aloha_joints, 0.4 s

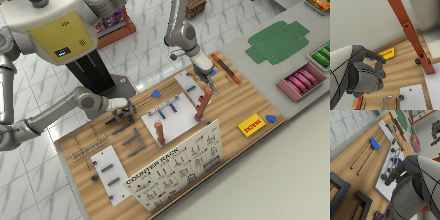R joints 69 40 -76 126 44 -55 15, 539 66 868, 36 1 -93, 6 100 3, 45, tips 12 8 134, 16 93 136, 7 47 80, -11 43 71. L joints 88 95 -100 124 48 -56 88, 622 449 968, 10 3 -99, -93 -35 -11, 0, tips 27 -85 102, 31 -118 131, 6 -44 70, -11 -41 63. Torso joints 630. Base. Camera 920 67 1701, -33 19 -92, 54 84 -2
[1.536, 1.660, -1.750, 2.166, 0.833, -0.978, 1.535, 0.00, 0.027, -0.085, 0.102, 0.031, -0.118, 0.131, 0.006, -0.044, 0.070, -0.011, -0.041, 0.063, 1.198, 0.695, -1.328, 2.196, 0.764, -0.966, 0.260, 0.44, 0.012, 0.008, 0.134, 0.016, 0.093, 0.136, 0.007, 0.047, 0.080, -0.011, 0.043, 0.071, 0.630, 0.000, 0.000, 0.000]

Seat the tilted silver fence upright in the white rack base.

[1.536, 1.659, -1.750, 2.167, 0.832, -0.979, 1.536, 0.00, 0.028, -0.086, 0.102, 0.031, -0.118, 0.131, 0.006, -0.044, 0.069, -0.011, -0.041, 0.063, 1.162, 0.425, -1.419, 2.122, 0.280, -1.175, 0.357, 0.44, 0.012, 0.008, 0.133, 0.016, 0.093, 0.136, 0.007, 0.047, 0.080, -0.011, 0.043, 0.072, 0.630, 0.000, 0.000, 0.000]
